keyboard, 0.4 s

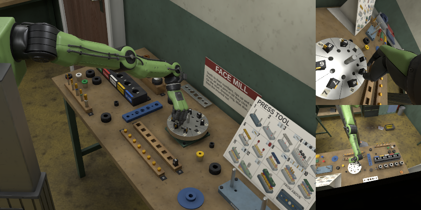R 76 1159 1349, -21 97 -13, 51 0 -86, 15, tips 15 26 124, 15 68 126, 6 43 69, -10 40 63. Base. Camera 2063, 0 62 78, 100 1 0

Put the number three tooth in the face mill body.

> d59 r11 s25 k1 q18 j1 x1 middle 0 0 1 ring 0 1 2
